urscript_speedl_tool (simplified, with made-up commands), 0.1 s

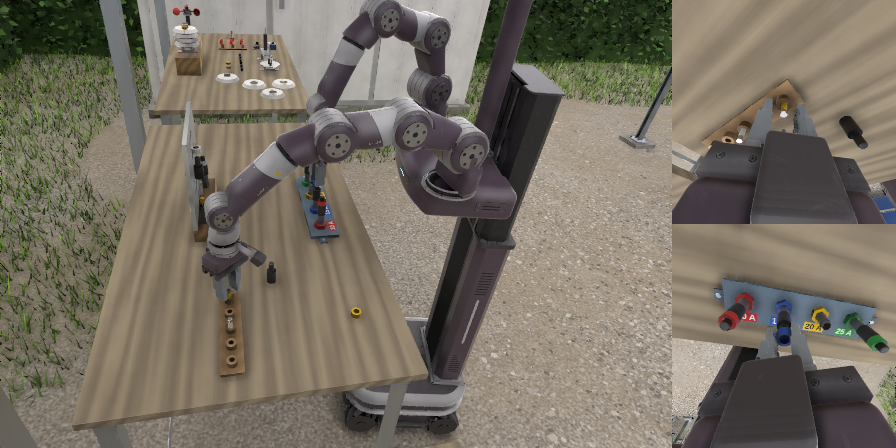R -4 689 1158, 1 100 1, -55 0 84, 21. L -195 768 763, 0 100 0, 57 0 82, 32. Base. Camera 815, 5 59 81, 100 -8 0

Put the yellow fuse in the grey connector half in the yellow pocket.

right: speedl(in_tool([0.005, -0.003, 0.052, 0.00, 0.00, 0.00]), a=5)
right: rq_move(255)
left: speedl(in_tool([-0.004, 0.002, 0.000, -0.04, -0.02, 0.00]), a=5)
left: rq_move(254)
set_base([0.000, 0.000, 0.00])
